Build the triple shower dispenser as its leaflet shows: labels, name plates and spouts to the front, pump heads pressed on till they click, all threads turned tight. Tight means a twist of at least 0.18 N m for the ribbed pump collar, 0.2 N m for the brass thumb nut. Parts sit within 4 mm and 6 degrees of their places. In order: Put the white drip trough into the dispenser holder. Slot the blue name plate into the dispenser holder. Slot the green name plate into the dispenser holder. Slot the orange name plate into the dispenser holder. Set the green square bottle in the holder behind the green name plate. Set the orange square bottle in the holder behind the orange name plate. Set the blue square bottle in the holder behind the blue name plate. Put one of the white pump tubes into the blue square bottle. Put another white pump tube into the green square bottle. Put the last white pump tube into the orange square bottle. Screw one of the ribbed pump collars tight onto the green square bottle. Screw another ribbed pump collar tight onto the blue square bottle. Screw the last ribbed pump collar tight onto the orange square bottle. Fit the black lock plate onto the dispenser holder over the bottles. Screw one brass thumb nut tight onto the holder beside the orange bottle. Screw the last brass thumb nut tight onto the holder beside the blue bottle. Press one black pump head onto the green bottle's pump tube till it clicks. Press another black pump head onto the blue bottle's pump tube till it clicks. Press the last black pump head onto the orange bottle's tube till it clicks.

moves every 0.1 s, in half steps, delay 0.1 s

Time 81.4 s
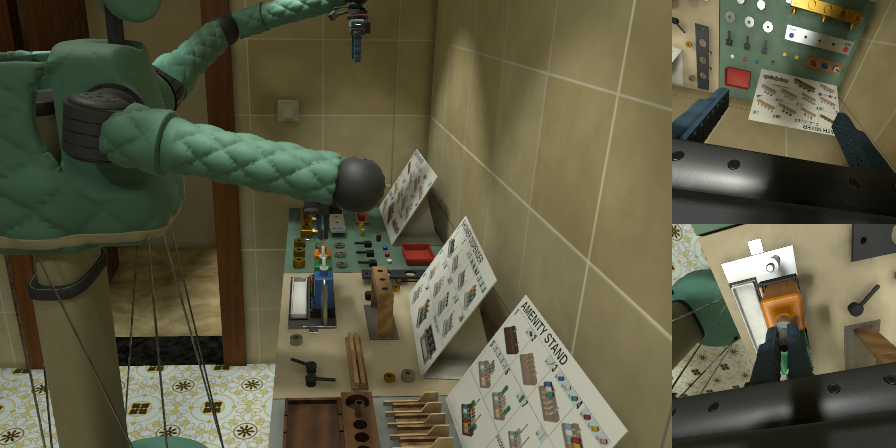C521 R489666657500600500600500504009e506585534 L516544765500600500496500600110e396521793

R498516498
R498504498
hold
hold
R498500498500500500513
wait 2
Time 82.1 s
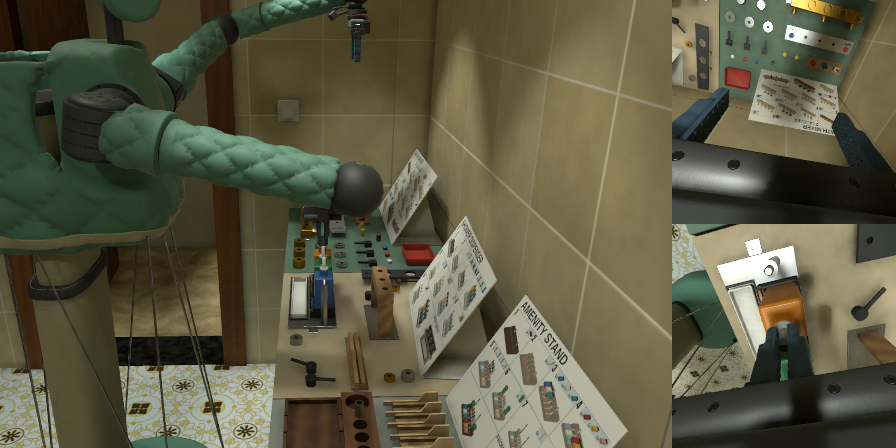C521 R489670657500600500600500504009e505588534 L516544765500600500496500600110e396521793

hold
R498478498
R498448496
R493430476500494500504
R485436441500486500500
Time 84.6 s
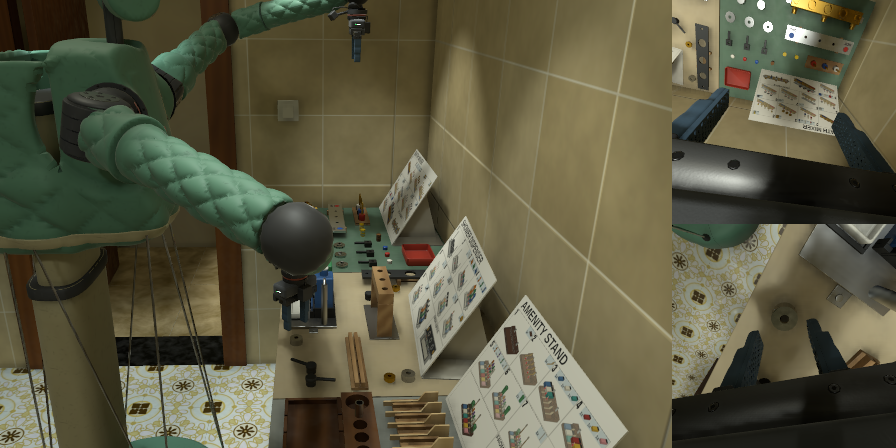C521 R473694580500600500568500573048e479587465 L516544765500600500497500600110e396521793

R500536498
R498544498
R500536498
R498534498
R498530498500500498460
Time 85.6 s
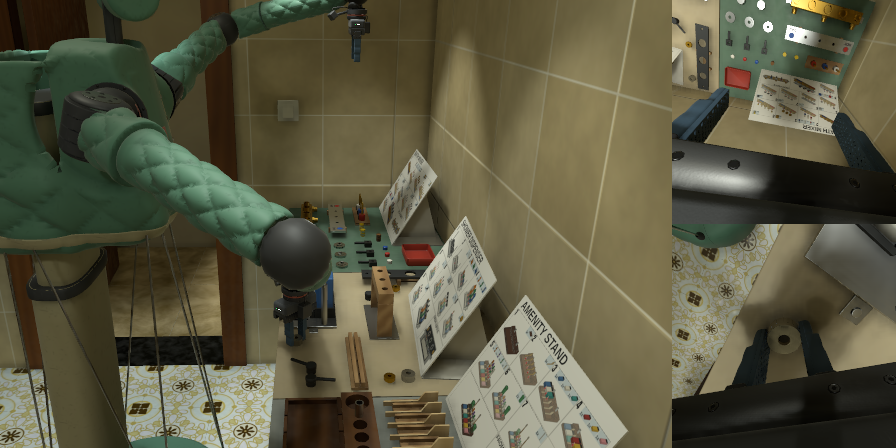C521 R473707580500600500568500573032e479595468 L516544765500600500496500600110e396521793

R500452504500490500500e516466509
R503428516500470500500e527446515
R507414530500450500500e540430532
R512402543500434500500
R517398553500426500500
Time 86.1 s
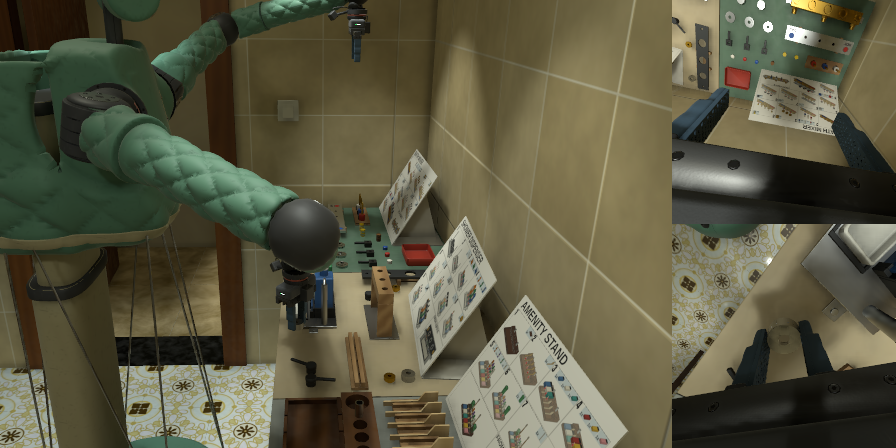C521 R474694583500600500552500585032e483584470 L516544765500600500496500600110e395521793

R517400561500424500500
R517402565500424500500
R519404569500424500500e544414578
R521406573500424500500e540412582
R522414577500424500500e534428582
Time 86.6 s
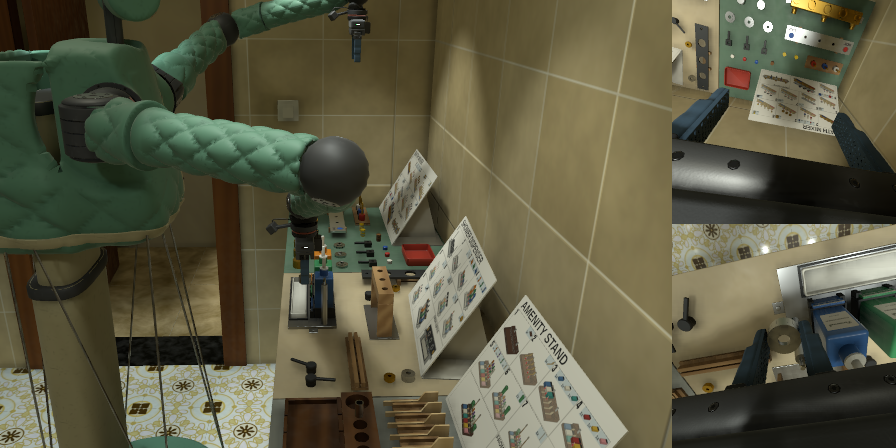C521 R479668600501600500486500599032e495561486 L516545766500600500496500600110e396521793

R524420583500424500500e530440585
R526426593500422500500
R527440595500424500500
R527460597500428500500
R529480595500432500500
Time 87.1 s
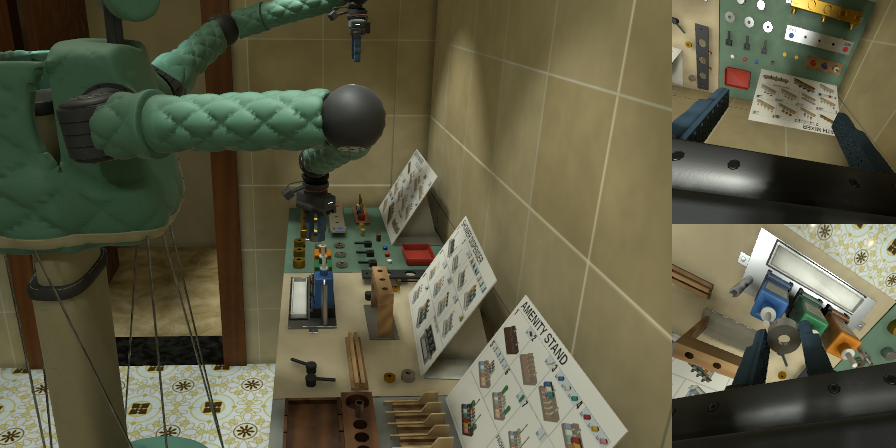C521 R486649623500600500426500567032e502545508 L516545766500600500497500600110e396521793

R519510569500448500500
R510532538502466500500e512526551
R502528510502484498500e507522524
R498510500e505514512
R496500496e502510508
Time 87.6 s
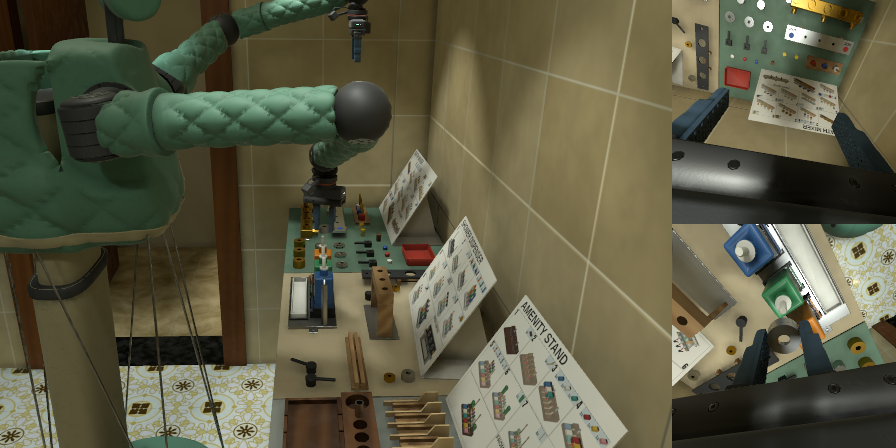C521 R491652639500600500406500533032e506546523 L516545766500600500497500600110e396520793

Re502508506
hold
hold
R498522494
R496544490502500500500
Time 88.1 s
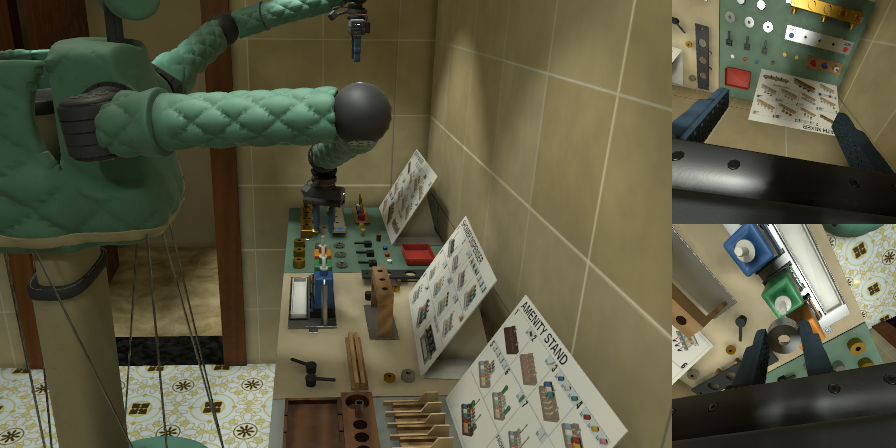C521 R491652639500600500405500533032e506547523 L516545766500600500496500600110e395521793

R494554490
R496554492
R496552494
R498544496e505532516
R498528498
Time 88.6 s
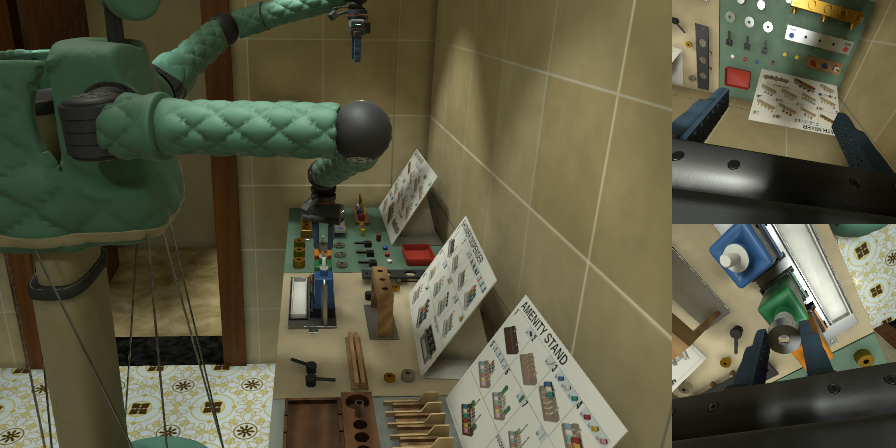C521 R490665637500600501405500533032e506556523 L516544765500600500497500600110e395520793

R498514498
R496510498
R498506498
hold
R498500498
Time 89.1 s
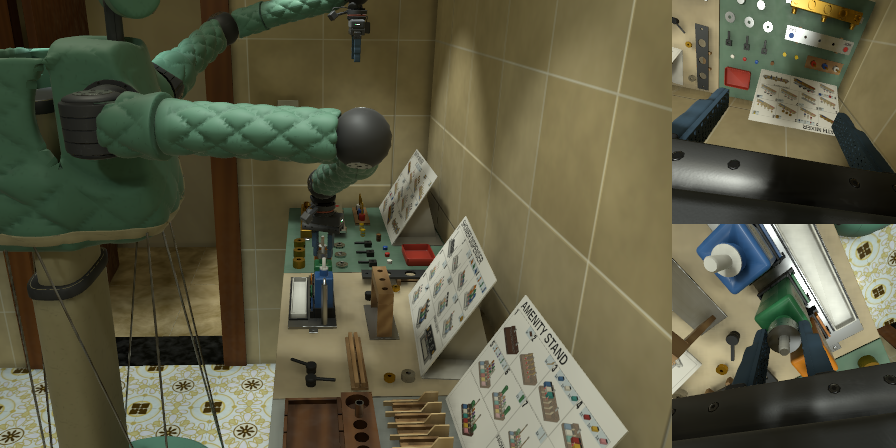C521 R490671637500600501405500533032e507559525 L516545765500600500496500600110e395520793

hold
hold
R498500498500536500500
R498500498500572500500
R498500498500598500500
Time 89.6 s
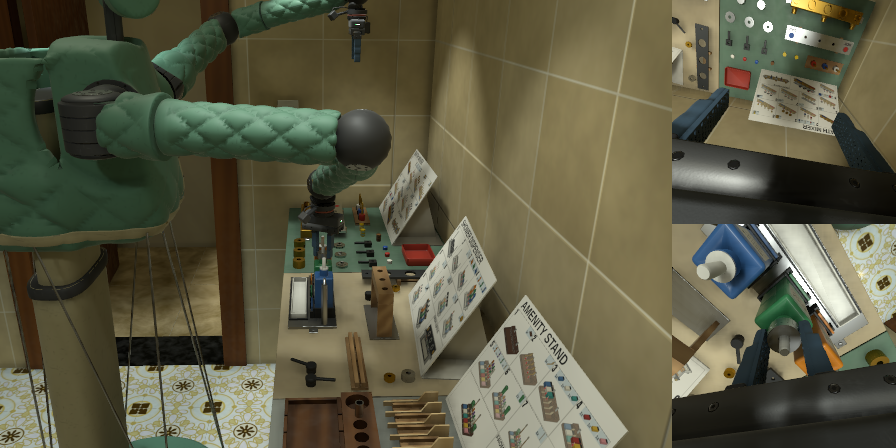C521 R490671637500600501412500548032e507559524 L516545766500600500496500600110e395520793

R498502498502608500500
R498502498502614500500e498536492
R498500498502614500500
R500500500500616500500
R500500500500618500500
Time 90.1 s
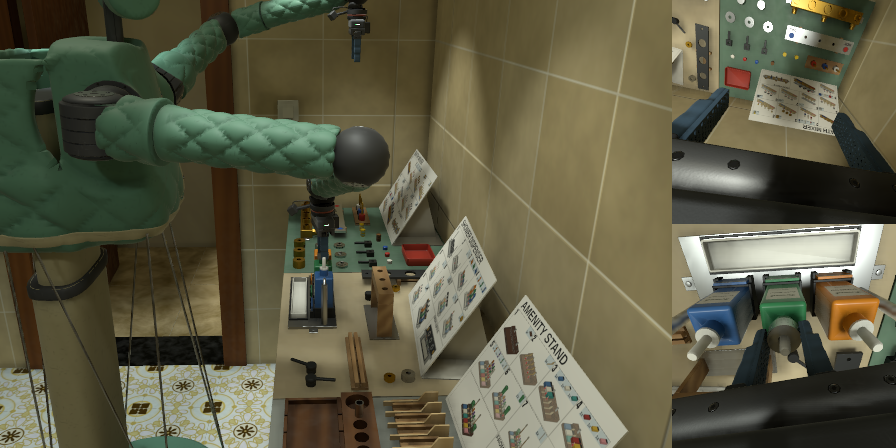C521 R490671637501600500489500599032e506567521 L516544765500600500496500600110e395520793

R498500498502618500500
R498502498502618500500
R498500498502616500500e492546494
R500500498500618500500
R500500498500614500500
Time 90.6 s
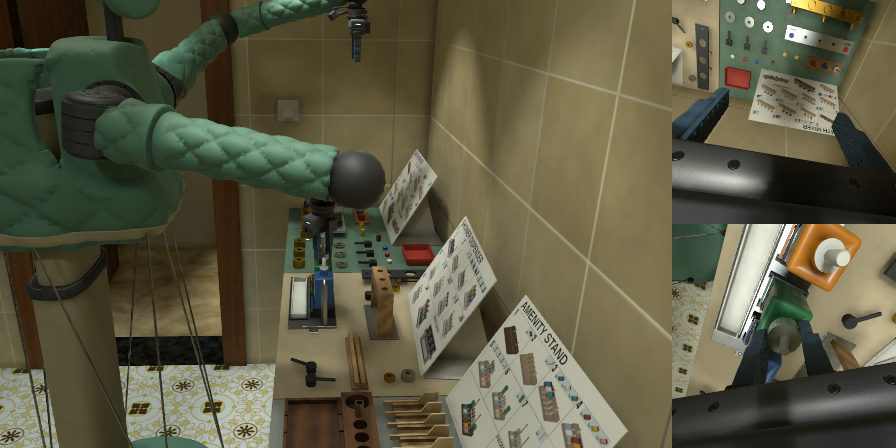C521 R490671637500600499581500559032e504578518 L516544765500600500496500600110e395520793

R498500498500616498500
R498500498500616498500e490546496
R498500498500616498500
R498500498500614500500
R498500498502614500500e486550497
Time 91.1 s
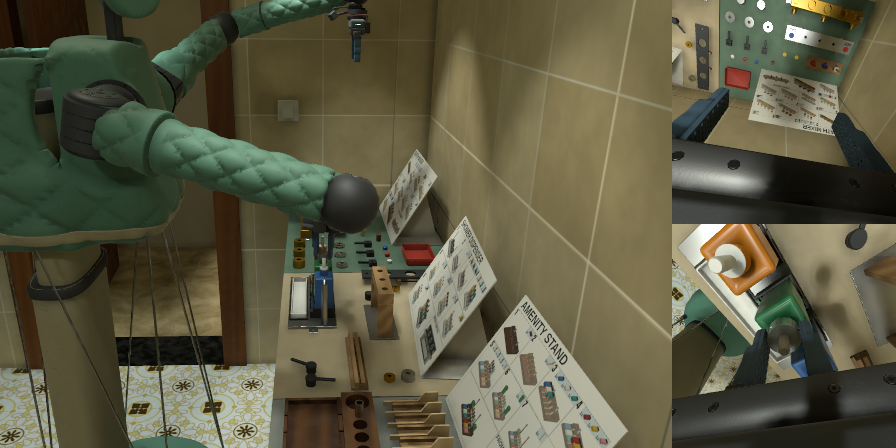C521 R490671637500600499592500461032e501588515 L516544765500600500496500600110e395520793

R498500498502614498500
R498500498500616498500
R498500498500614500500e484550499
R498500498500618500500
R498500498500616500500
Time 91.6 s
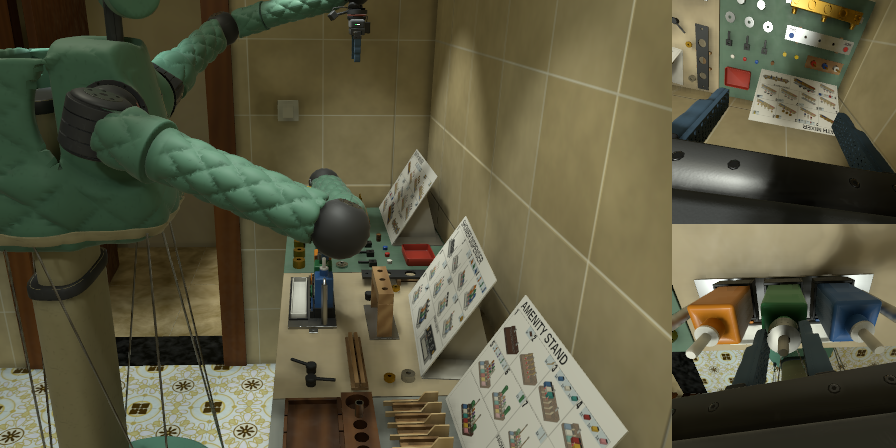C521 R490671637499600499514500401032e497601512 L516545765500600500496500600110e395520793

R498500498500616500500
R498500496502616500500e478550501
R496500496502612500500
R498500498500602500500
R498500498500584500500
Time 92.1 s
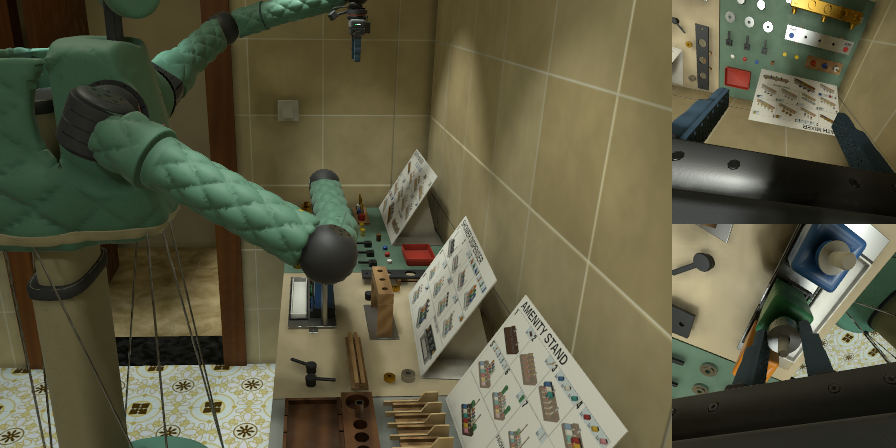C521 R490671637499600501423500436032e492613510 L516544765500600500496500600110e395520793

R498500498500550500500
hold
hold
R498500498500500500500
R498500498500500500510
R498500498500500500509
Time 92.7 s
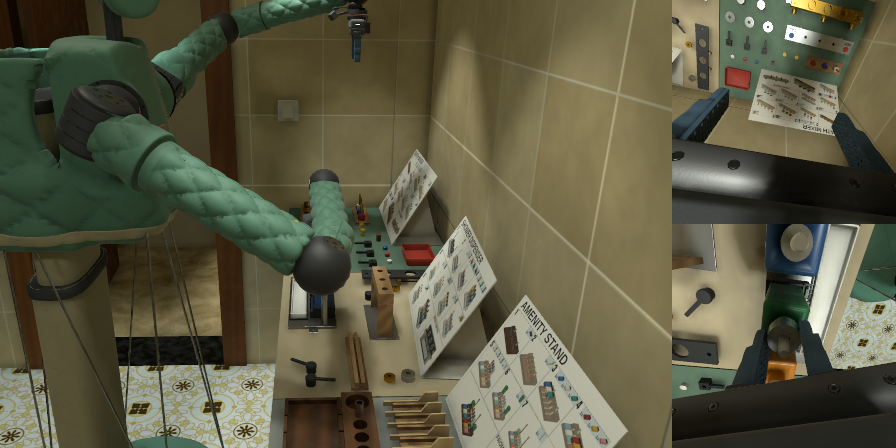C521 R490671637499600501407500462032e489619510 L516545765500600500496500600110e395520793

hold
hold
R498496498500494500500
R498496498500464500500
R498498498500432500500
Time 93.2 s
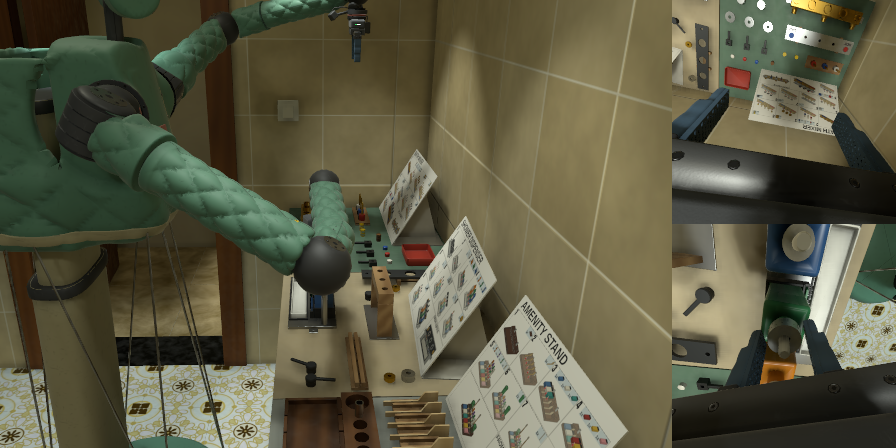C521 R490672637499600501408499461041e489619510 L516545765500600500496500600110e395520793

R498496498500408498500e526452509
R498496498500392498500
R498496498500388500500
R498498498500388502500
R498496498500388500500e523450513
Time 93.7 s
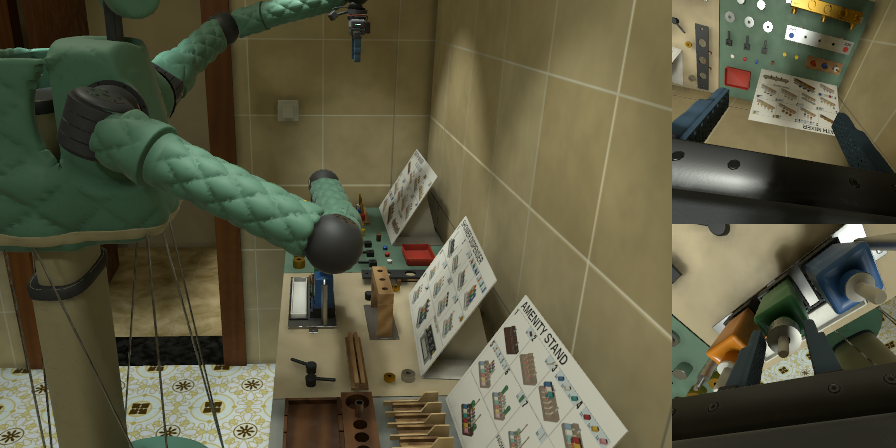C521 R490672637499600500475499403041e494608511 L516545765500600500496500600110e395520793

R498496498502388500500
R498496498500388500500
R498496498500388500500
R498496498500388500500e519452517
R498496498500388500500
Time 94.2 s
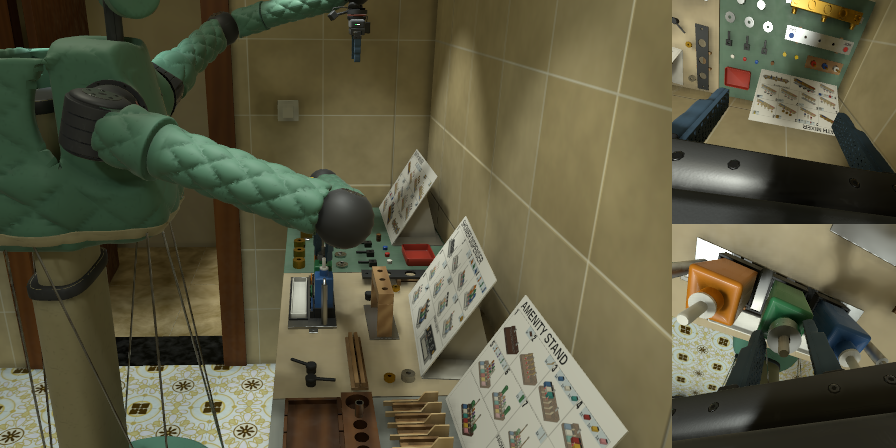C521 R490672637500600499562499421041e499595513 L516544765500600500496500600110e395520793

R498496498500386500500
R498498498502388500500
R498498498502388500500
R498496498500388500500e513458519
R498496498500388500500
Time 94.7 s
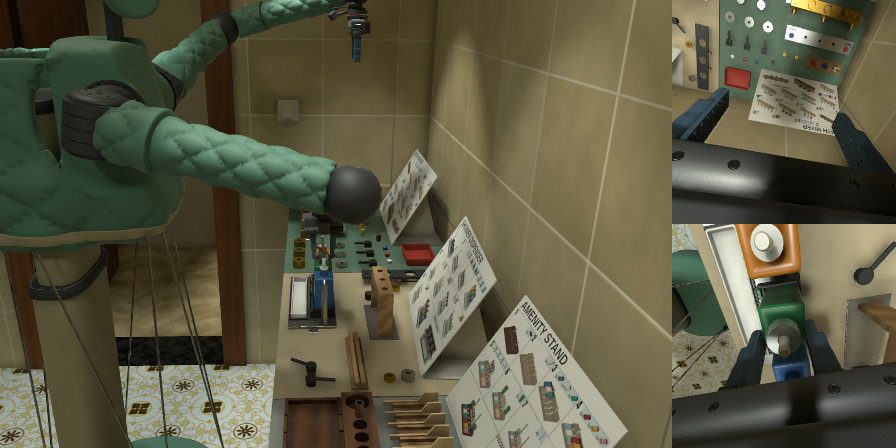C521 R490672637501600500598499520041e502584515 L516544765500600500496500600110e395520793

R498496498500388500500
R498498498500390500500
R498496498500388500500
R498496496500386500500
R498496496500388500500e507466524
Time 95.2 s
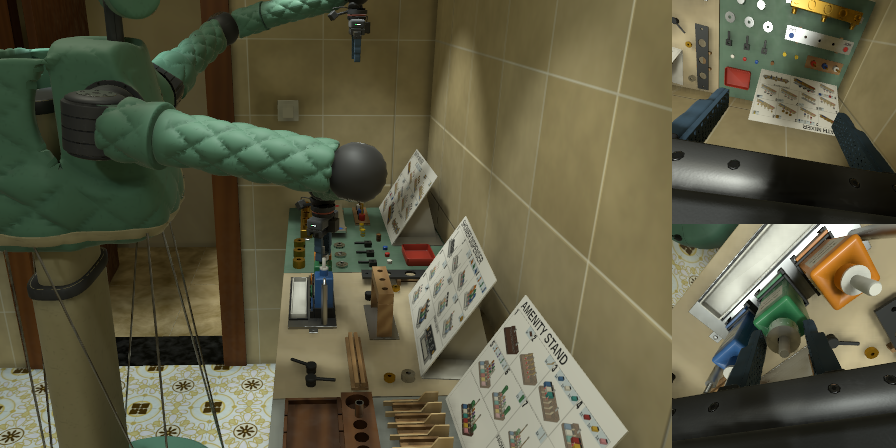C521 R490672637501600500544500590041e505574519 L516545765500600500496500600110e395520793

R498498498500388500500
R498496498500386500500
R498498498498388500500
R498496498498388500500
R498498498500386500500e505472524
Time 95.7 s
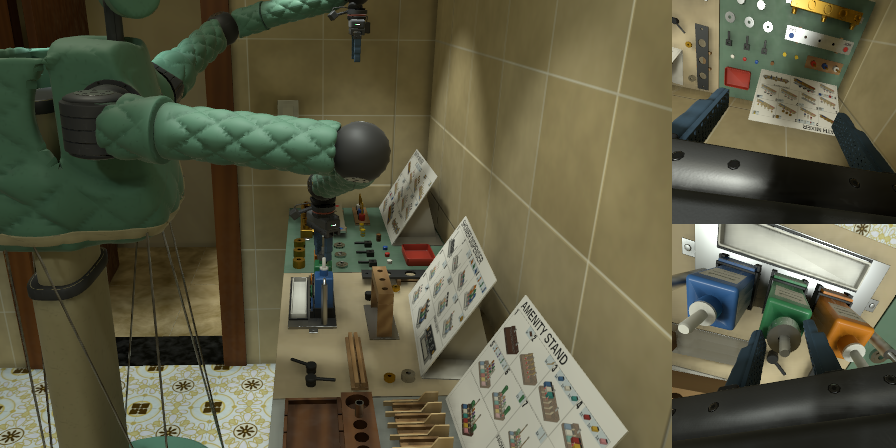C521 R490671637500600500439500579041e506565522 L516545765500600500496500600110e395520793

R498496498500390500500
R498496498500414500500
R498496498500438500460
R498498498500468500500
hold
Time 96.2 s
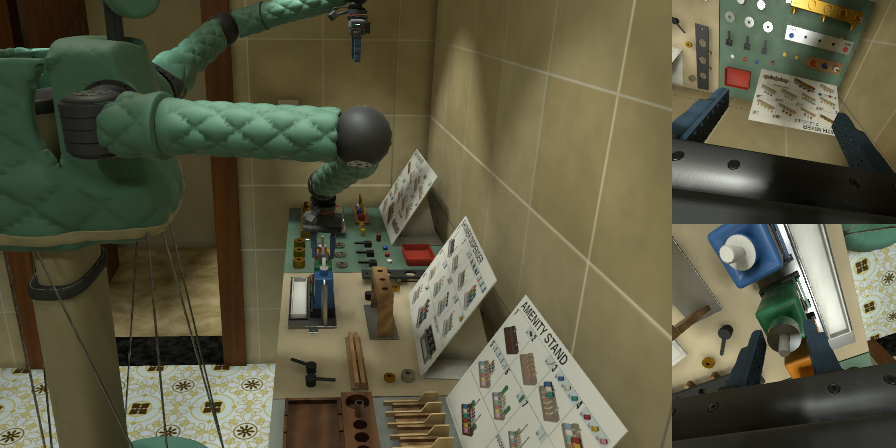C521 R490671637500600500401500514034e507558525 L516545765500600500497500600110e395520793

hold
R498498498500506500500
R498498498500536500500
R498498498500572500500
R498498496500596500500e498532496
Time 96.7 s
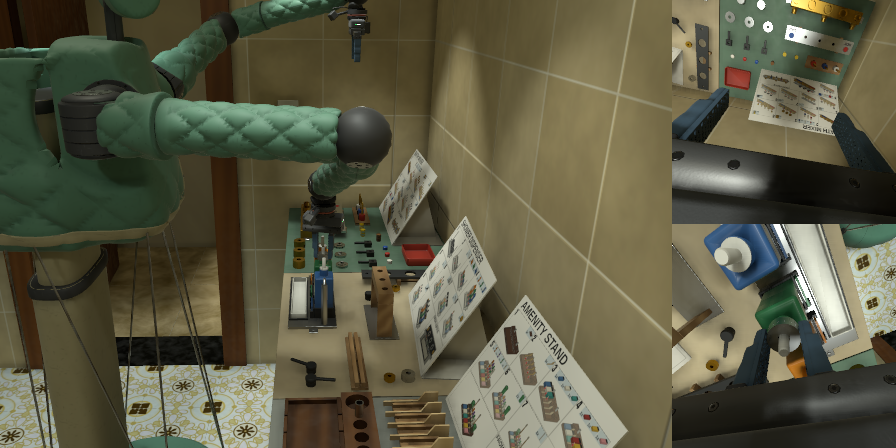C521 R490671637500600500404500529031e507559525 L516545765500600500496500600110e395520793

R498498498500608500500
R498498498500614500500e498536496
R496498498500618500500
R498498498500620500500
R498498498500618500500e496538494
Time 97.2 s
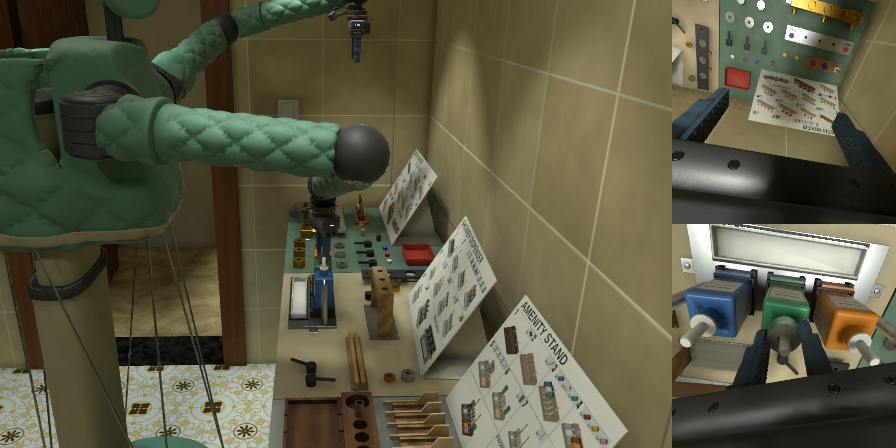C521 R490671637500600500462500592031e506566522 L516545765500600500496500600110e395520793

R498498498500618500500
R496498498500620500500
R496498498500618500500
R498498498502618500500e494540490
R498498498502620500500
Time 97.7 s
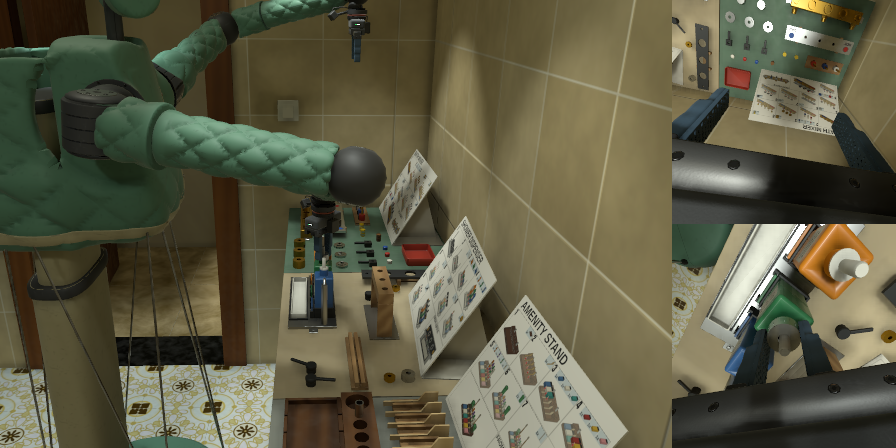C521 R490672637500600500570500572031e504576518 L516545765500600500496500600110e395520793

R498498498500618500500
R498498498500618500500
R498498498500620500500
R498498498500618500500
R498498498500620500500e488546499
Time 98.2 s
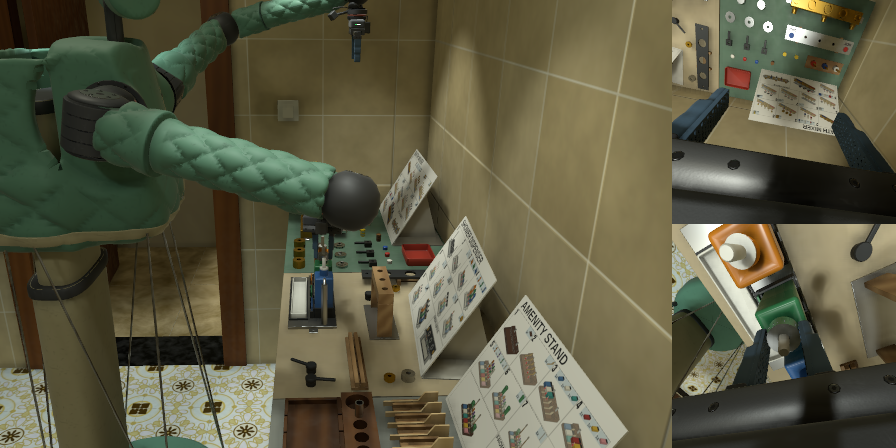C521 R490672637500600500599500484031e502587514 L516544765500600500496500600110e395520793

R498498498500620500500
R498498498500616498500
R496498498500616498500
R498498498500620500500e484548501
R498498498500620500500
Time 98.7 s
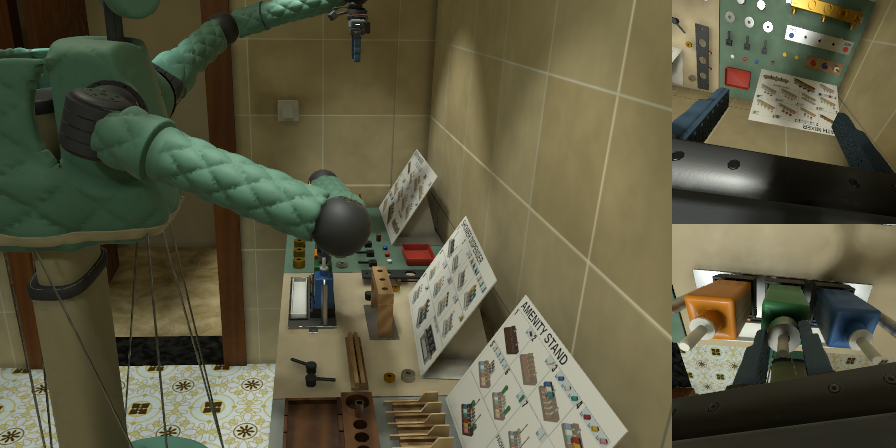C521 R490672637500600500524500403031e498599512 L516545765500600500496500600110e395520793

R498498498500618500500
R498498498500618498500
R498498498500618500500
R498498498500606500500
R498498498500588500500e482540507
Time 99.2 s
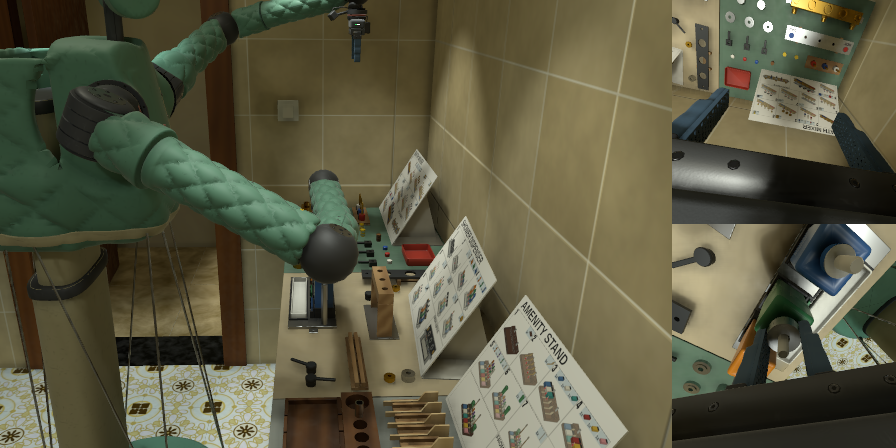C521 R490672637499600500427500431031e492613510 L516545765500600500496500600110e395520793

R498498498500554498500
R498498498500522500500
hold
hold
R498498498500500500510
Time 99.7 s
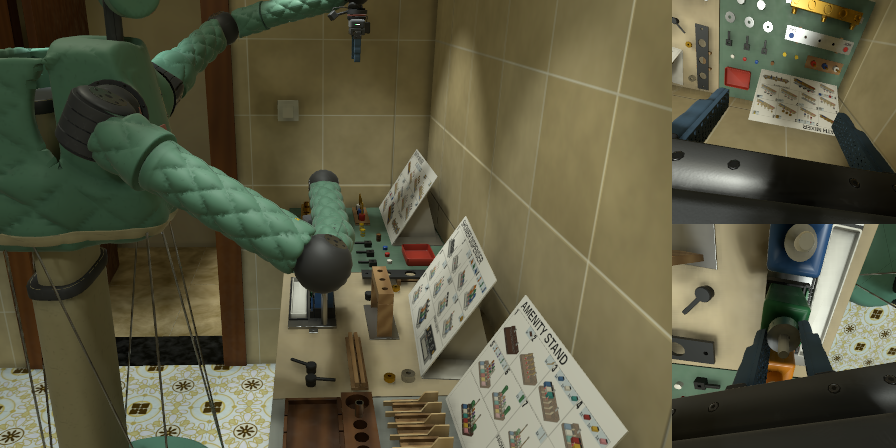C521 R490672637500600500409500459031e489618510 L516545765500600500496500600110e395520793

hold
hold
hold
R498498498500496500500
R498498498500466500500
R498496498500430500500
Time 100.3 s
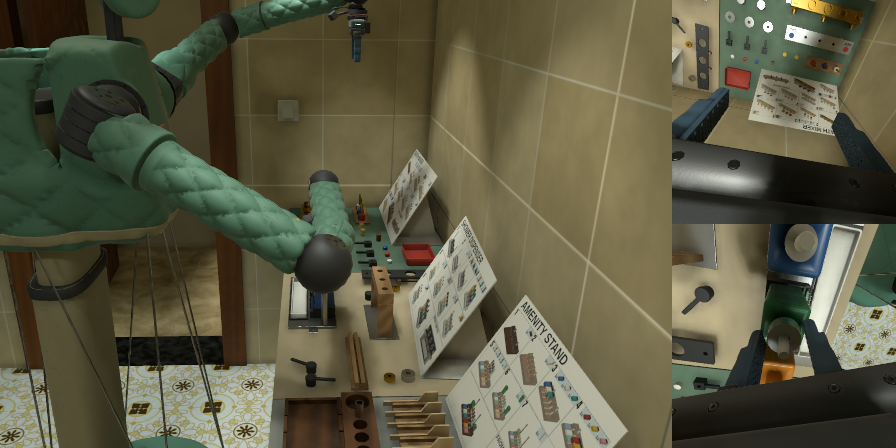C521 R490672637499600500409499458041e489618511 L516545765500600500497500600110e395520793

R498496498502402500500
R498496498502388500500e526446509
R498496498500382500500
R498496498500380498500
R498498498500378500500
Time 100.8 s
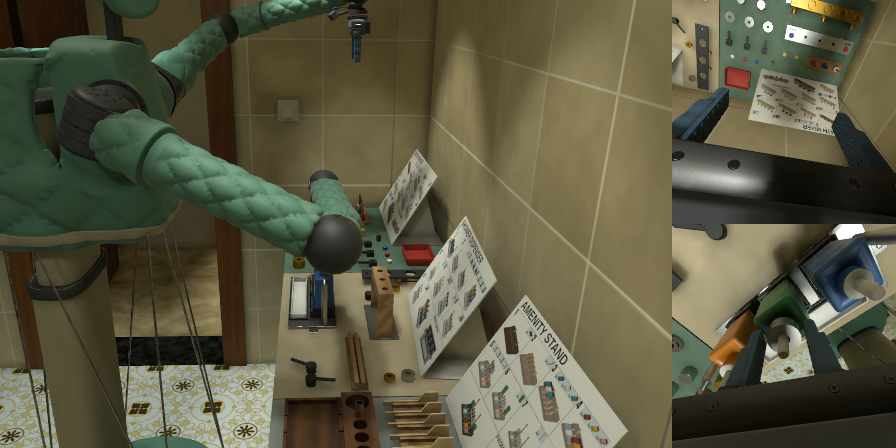C521 R490672637500600500471500404041e495607511 L516544765500600500496500600110e395520793

R498496498500378500500e523448513
R498496498500382500500
R498496498500382500500
R498498498500382500500e517454517
R498498498500382500500
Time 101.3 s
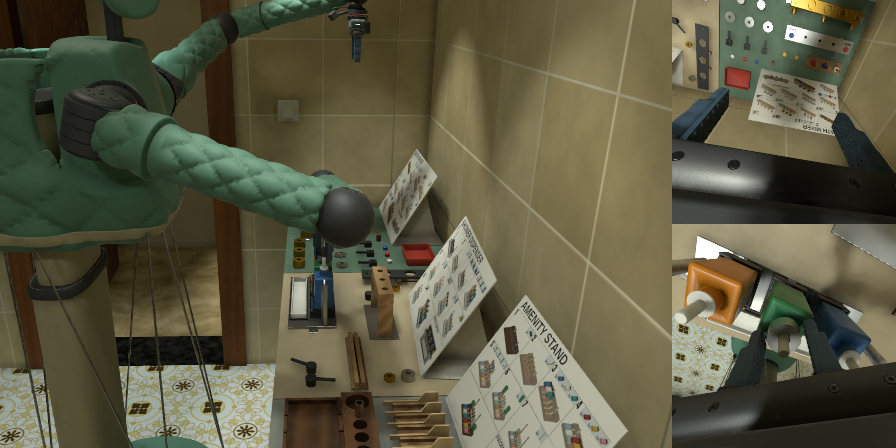C521 R490672637500600499571499429041e500594513 L516545765500600500496500600110e395520793

R498496498500380502500
R498496498500380502500
R498496498500380500500e513458519
R498498498500380500500
R498496498500382500500
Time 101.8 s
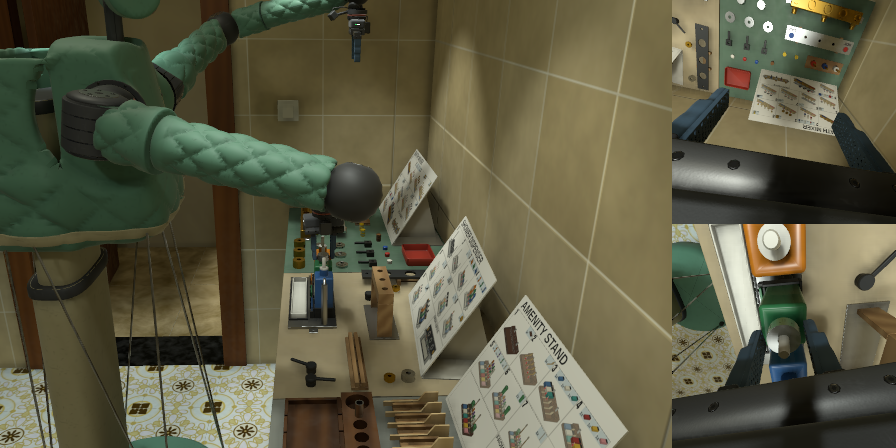C521 R490672637500600500596500528041e503582516 L516545765500600500496500600110e395520793

R498498498500386500500e509466520
R498496498500388500500
R498496496500386502500
R498498496500386502500
R498498498500386500500e507468526
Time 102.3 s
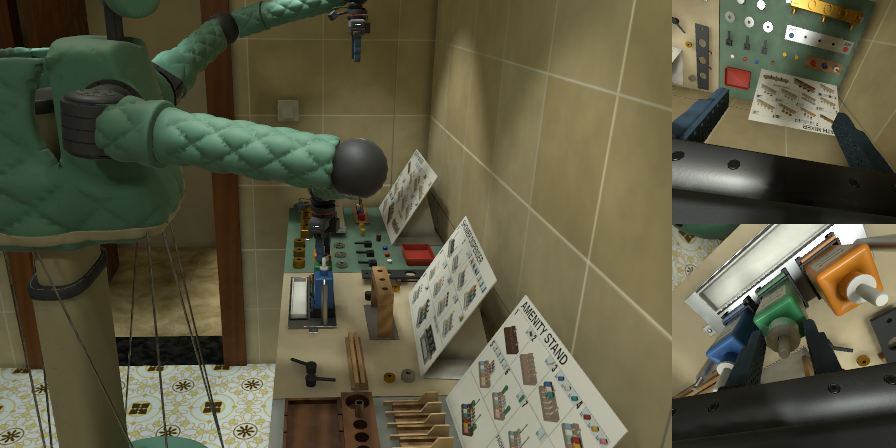C521 R490672637500600500524500597041e505572520 L516545765500600500497500600110e395520793

R498496500500384500500
R498496498500386500500
R498498498500388500500
R498498496500388500500e505472520
R498496498500398500500
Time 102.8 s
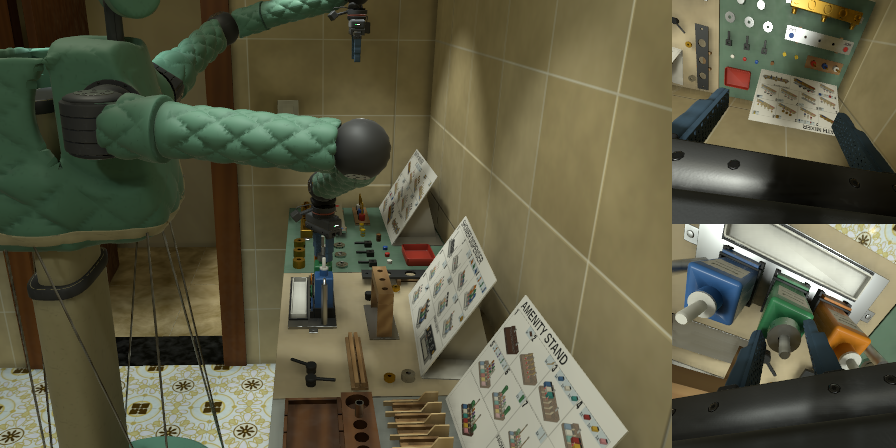C521 R490672637500600500429500571041e506563524 L516545766500600500496500600110e395520793

R498496498500420500500
R498496498500446500460
hold
R498498498500494500500
hold
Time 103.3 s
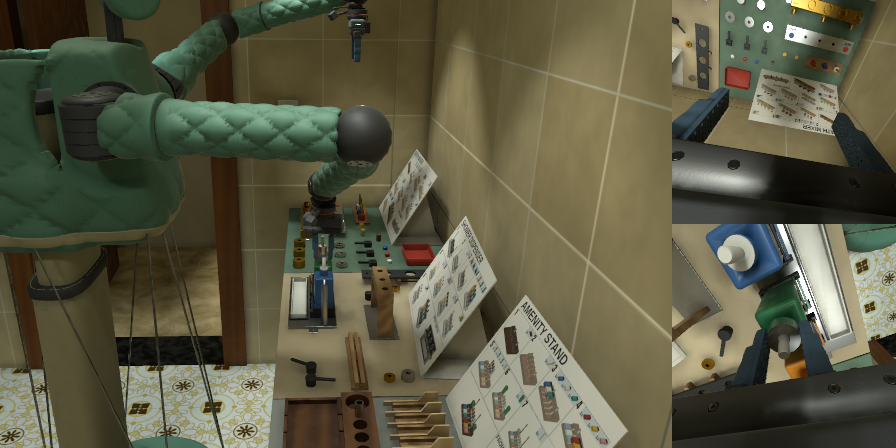C521 R490672637500600500401500517032e507558526 L516544765500600500497500600110e395520793

R498498498500518500500
R498498498500552500500
R498498498500584500500
R498498498500604500500e498530494
R498498498500612500500 Le514490495
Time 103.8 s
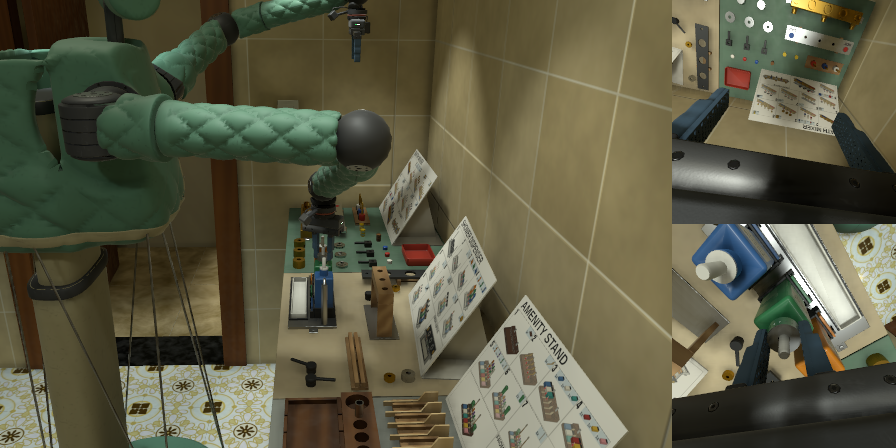C521 R490672637500600500412500547032e507561525 L516545765500600500496500600110e395520793

R498498498500614498500
R496500498500616498500e498538492
R498498498502616500500
R498498498502616500500
R498496498500614500500
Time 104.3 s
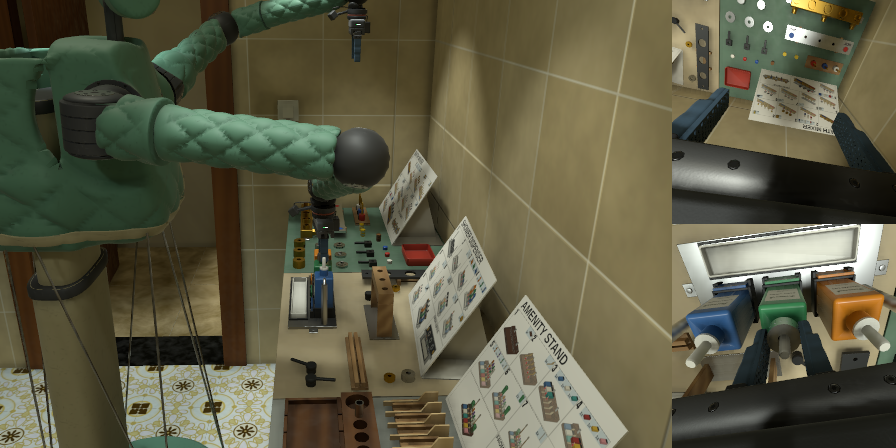C521 R490672637500600500495500600031e506569521 L516544765500600500497500600110e395520793

R498496498500616500500e494540498
R498498498500614500500
R498496498500616498500
R498496498500614498500
R498496498500612500500e492542494
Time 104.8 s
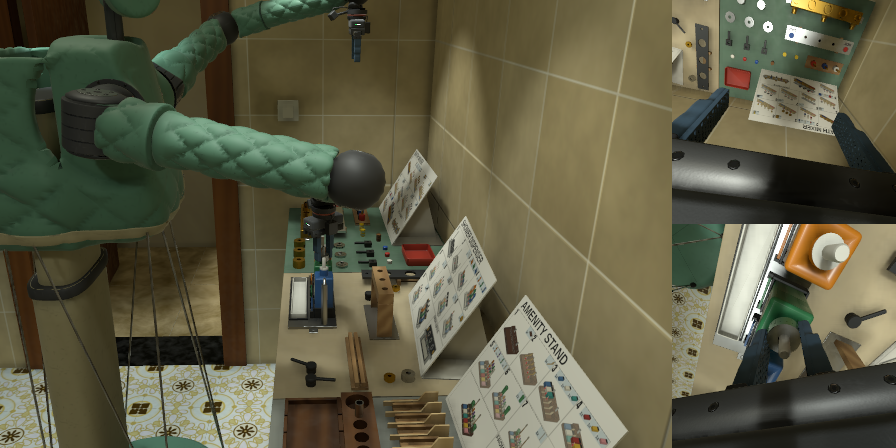C521 R490672637500600500583500555031e504579517 L516545765500600500496500600110e395520793

R498498498500616500500
R498496498500616498500
R498498498500614498500
R498498498500616500500e488546497
R498496498500622500500
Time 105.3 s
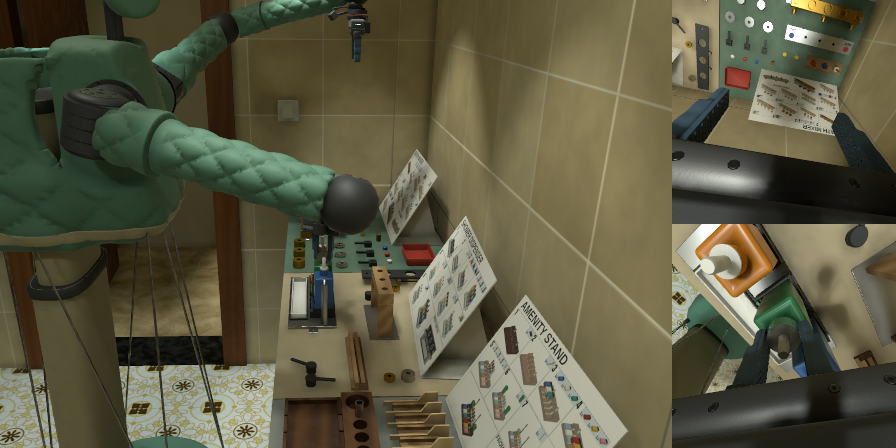C521 R490673637500600500591500458031e501590514 L516544765500600500497500600110e395520793

R498496498500622498500
R498498498500618498500
R498498498500620500500e484550501
R498496498500620500500
R498496498500620500500
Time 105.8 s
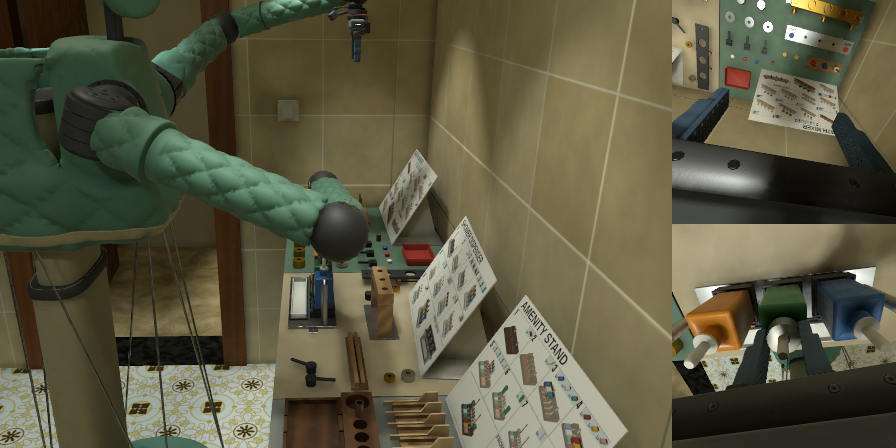C521 R490673637500600500505500400031e496603511 L516545765500600500496500600110e395520793

R498496498500610500500
R498498498500596500500
R498498498500564500500e488528507
hold
R498498498500508498500
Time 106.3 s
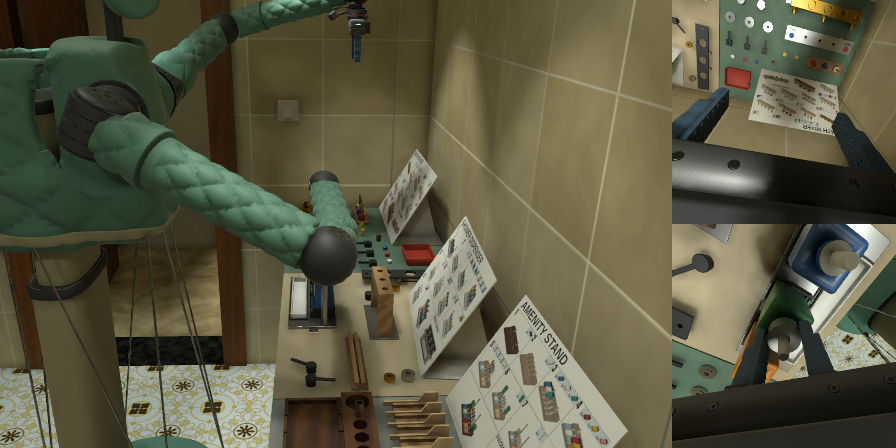C521 R490672637499600500427500431033e491614510 L516544765500600500496500600110e395520793

hold
hold
R498498498500520500500
R498498498500536500500
R498498498500530500500
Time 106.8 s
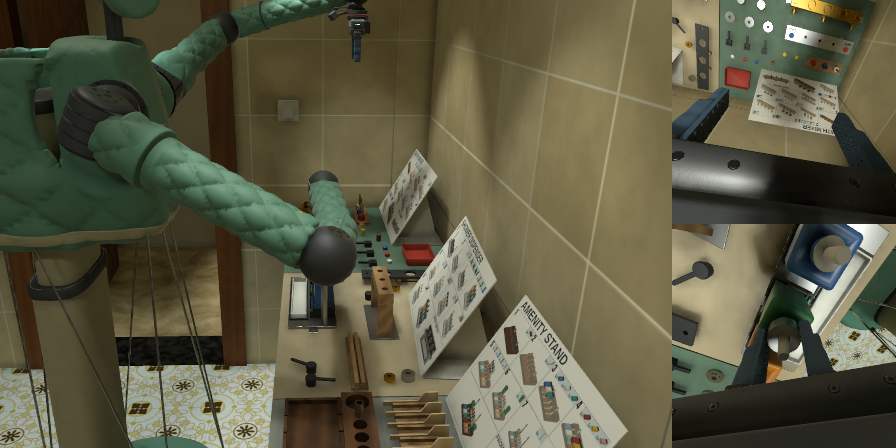C521 R490672637500600500422500437032e491615510 L516545765500600500496500600110e395520793

hold
hold
hold
R498498498500500500510
hold
hold
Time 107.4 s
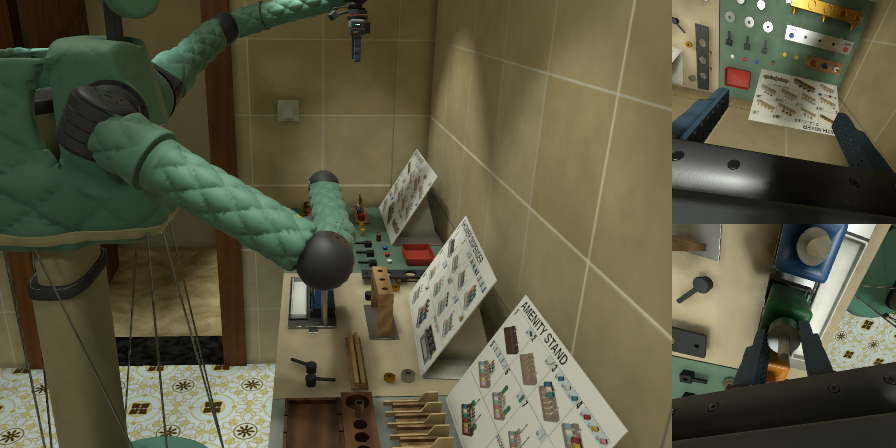C521 R490672637500600500415500448032e490617511 L516545765500600500496500600110e395520793

hold
R498480498
R498452498
R500426494502490500500
R503416486500470500500e524444495
